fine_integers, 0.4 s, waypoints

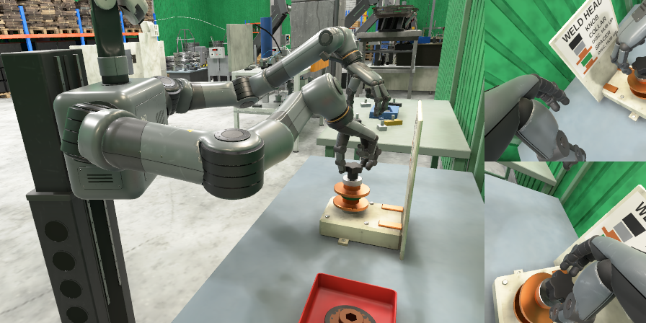R 626 28 180, 1 1 -100, 92 38 1, 54, tips 13 11 123, 27 81 125, 6 82 124, -13 41 59. L 691 229 282, -1 0 -100, -76 65 1, 71, tips 17 -3 124, 27 -90 125, 6 -90 124, -13 -40 67. Base. Camera 416 -822 501, -8 94 -34, 100 7 -4
62556,2848,17985,17451,26075,187,5449,1336,1071,12329,2670,8147,12489,560,8193,12445,-1336,4130,5910,69138,22862,28161,13150,-28391,-28,7061,1678,-302,12367,2748,-8980,12498,560,-9044,12429,-1307,-3981,6651,0,0,0

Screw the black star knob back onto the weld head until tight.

61842,894,23299,16775,26508,197,9600,1634,-1343,12143,2868,10395,12409,560,10685,12460,-1312,4069,6648,69140,22863,28161,13149,-28389,-29,7114,1692,-277,12367,2728,-9003,12496,560,-9056,12432,-1333,-3979,6662,2,0,-3
